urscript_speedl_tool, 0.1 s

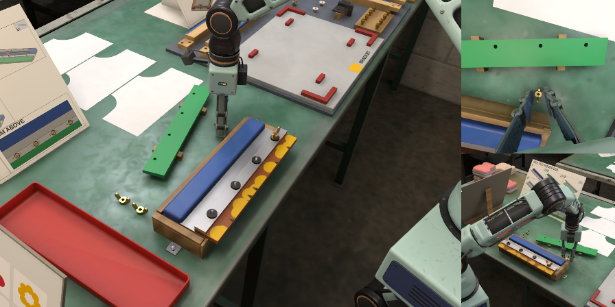R 14 678 785, 1 100 -1, 4 1 100, 27. Base. Camera 1520, 4 70 71, 100 -5 0

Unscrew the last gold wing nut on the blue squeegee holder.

speedl(in_tool([0.000, 0.000, 0.000, 0.00, 0.00, 0.00]), a=5)
rq_move(188)
set_base([0.000, 0.000, 0.00])
